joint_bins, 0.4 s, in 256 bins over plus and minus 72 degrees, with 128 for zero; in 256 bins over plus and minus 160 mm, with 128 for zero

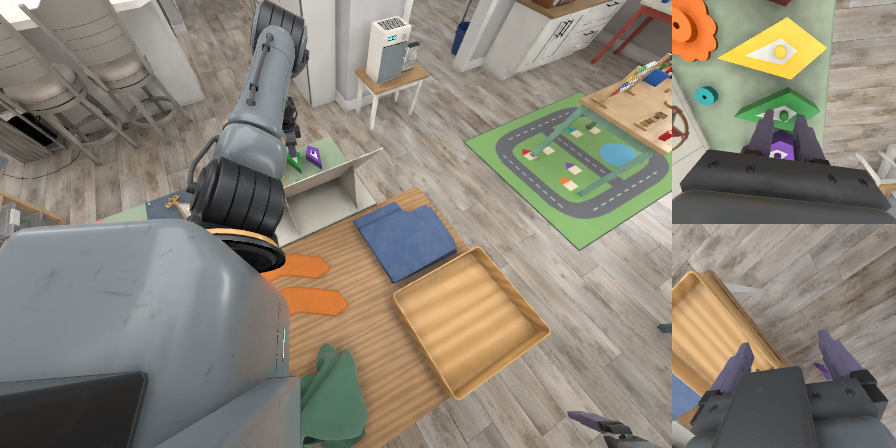R joints 41 -12 9 79 -36 -115 34, 628 -158 221, 14 2 -99, -2 -100 -2, 94. L joints 140 73 108 74 26 27 116, 30 790 66, 0 1 -100, -13 99 1, 30. Torso joints 548. Base. Head 86 63. Camera 164 63 781, 3 45 -89, 100 -7 0

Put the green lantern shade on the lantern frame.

128 128 128 128 128 128 128 255 127 132 133 125 124 128 126 80 128 128 128 128 128 128
